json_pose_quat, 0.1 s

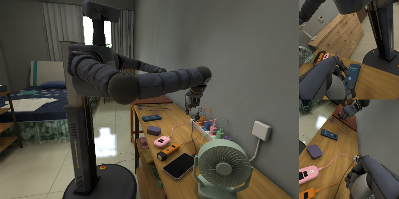R 556 -144 184, 0 0 -100, -5 100 0, 0, tips 21 44 80, 17 48 125, 7 44 74, -10 40 66, -21 35 61. L 333 247 135, -11 0 -99, 27 96 -2, 6, tips 18 -32 106, 18 -62 108, 6 -44 74, -10 -40 66, -22 -39 60. Base. Camera 453 -846 442, -12 95 -28, 99 13 3
{"right": {"position": [0.556, -0.144, 0.184], "rotation": [0.002, -0.025, 1.000, 0.001], "gripper": 0.000, "thumb": [0.021, 0.044, 0.080], "index": [0.017, 0.048, 0.125], "middle": [0.007, 0.044, 0.074], "ring": [-0.010, 0.040, 0.066], "little": [-0.021, 0.035, 0.061]}, "left": {"position": [0.333, 0.247, 0.135], "rotation": [0.053, -0.136, -0.989, 0.005], "gripper": 0.006, "thumb": [0.018, -0.032, 0.106], "index": [0.018, -0.062, 0.108], "middle": [0.006, -0.044, 0.074], "ring": [-0.010, -0.040, 0.066], "little": [-0.022, -0.039, 0.060]}, "base": [0.000, 0.000, 0.000]}

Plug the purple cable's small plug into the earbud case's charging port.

{"right": {"position": [0.555, -0.144, 0.184], "rotation": [0.001, -0.029, 1.000, 0.001], "index": [0.018, 0.048, 0.124]}, "left": {"position": [0.332, 0.247, 0.135], "little": [-0.021, -0.039, 0.060]}, "base": [0.000, 0.000, 0.107]}
